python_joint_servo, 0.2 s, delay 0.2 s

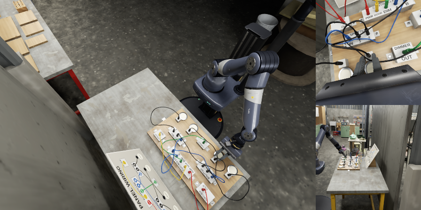R joints -58 44 91 -52 37 99, 424 386 74, 57 0 -82, 0 -100 0, 22. Torso joints 530. Base. Camera 841 326 1008, -32 -39 -87, -80 60 3
arm.servo_j([-1.017, 0.771, 1.580, -0.914, 0.652, 1.724])
arm.gripper.move(0.022)
torso.move(0.530)
base.move(0.000, 0.000, 0.000)

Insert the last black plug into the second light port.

arm.servo_j([-1.122, 0.566, 1.632, -0.776, 0.814, 1.631])
arm.gripper.move(0.023)
